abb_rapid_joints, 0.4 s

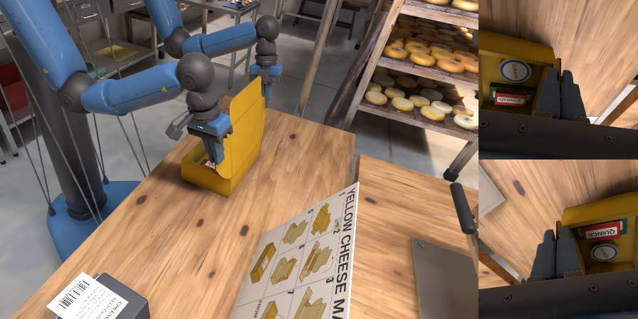R joints -4 18 103 7 -107 -71, 569 -159 178, 22 13 -97, -96 23 -19, 6. L joints -1 22 96 10 -106 -81, 593 170 178, 21 -17 -96, 98 9 19, 6. Torso joints 736. Base. Camera 770 -690 643, -20 75 -63, 93 36 13
T_ROB_R: MoveAbsJ [-3.6,17.8,102.5,7.2,-106.6,-71.2], vmax, fine, tool0;
T_ROB_R: g_MoveTo 6.1;
T_ROB_L: MoveAbsJ [-1.1,21.8,96.3,9.7,-105.7,-81.2], vmax, fine, tool0;
T_ROB_L: g_MoveTo 6.3;
Set_torso [735.9];
Set_base [0.0,0.0,0.0];

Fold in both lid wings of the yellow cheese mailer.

T_ROB_R: MoveAbsJ [-5.5,11.9,109.0,4.9,-102.2,-52.7], vmax, fine, tool0;
T_ROB_R: g_MoveTo 0.5;
T_ROB_L: MoveAbsJ [-1.8,15.5,103.9,9.0,-101.7,-63.2], vmax, fine, tool0;
T_ROB_L: g_MoveTo 0.0;
Set_base [-0.1,0.0,0.0];
